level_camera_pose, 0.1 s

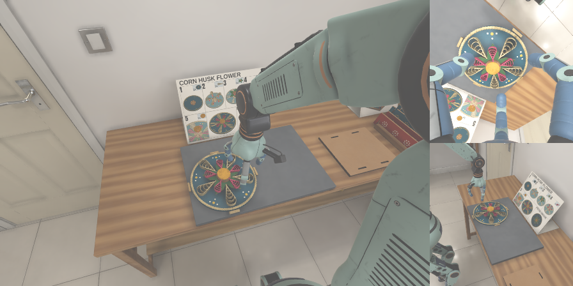R 88 514 347, 0 100 1, -93 0 -36, 84, tips 0 -50 147, 43 25 147, -43 25 147. Base. Camera 755, 0 76 65, 100 0 0
R522628337500600501407500464084t500500500i500500500m500500500 B500500500

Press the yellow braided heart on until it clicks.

R524628335500600500407500464084i501500500
